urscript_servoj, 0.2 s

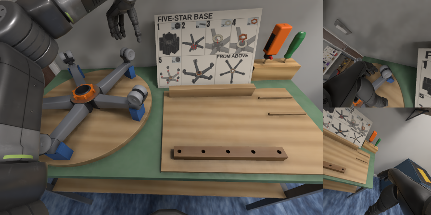R joints 124 88 -59 127 -79 104 -139, 328 -361 254, 0 0 -100, 100 0 0, 96, tips 15 -12 123, 21 106 124, 4 106 125, -13 107 122, -28 104 102. L joints 125 36 -96 65 68 -109 91, 623 355 230, 1 -4 -100, -31 -95 4, 81, tips 15 1 125, 21 -94 126, 4 -95 126, -13 -95 122, -27 -92 108. Torso joints 174. Base. Head 22 39. Camera 160 31 433, 60 29 -74, 37 -93 -7
servoj([2.1683, 1.5391, -1.0305, 2.2240, -1.3852, 1.8205, -2.4345]) # right
rq_move(0) # right
set_thumb([0.015, -0.012, 0.123]) # right
set_index([0.021, 0.106, 0.124]) # right
set_middle([0.004, 0.106, 0.125]) # right
set_ring([-0.013, 0.107, 0.122]) # right
set_little([-0.028, 0.104, 0.102]) # right
servoj([2.1831, 0.6208, -1.6794, 1.1278, 1.1920, -1.9032, 1.5859]) # left
rq_move(41) # left
set_thumb([0.015, 0.001, 0.125]) # left
set_index([0.021, -0.094, 0.126]) # left
set_middle([0.004, -0.095, 0.126]) # left
set_ring([-0.013, -0.095, 0.122]) # left
set_little([-0.027, -0.092, 0.108]) # left
set_torso([0.174])
set_base([0.000, 0.000, 0.0000])
set_head([0.3799, 0.6757])

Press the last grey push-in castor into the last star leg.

halt
